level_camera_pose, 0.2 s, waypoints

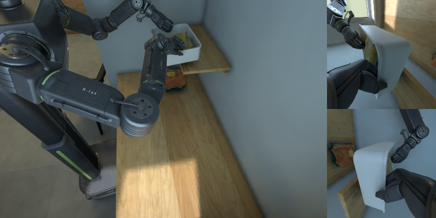R 86 417 664, 78 58 23, -26 -4 97, 0, tips 13 35 104, 18 45 105, 4 46 105, -11 46 103, -24 43 92. L 36 418 897, 75 58 33, -33 -10 94, 0, tips 13 -35 104, 18 -47 105, 4 -47 105, -10 -46 102, -23 -45 92. Base. Camera 864, 1 78 62, 100 -2 0
R522604416578558523474496597000t500500500i500500500m500500500r500500500l500500500 L509604474575558533467490594000t500500500i500500500m500500500r500500500l500500500 B500500500

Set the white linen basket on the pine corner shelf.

R528604418577560522475496597000t501520491i498490495m500494497r500497499 L516604476574559532468490594000t502483493i499506498m500505497r500503499l500501500
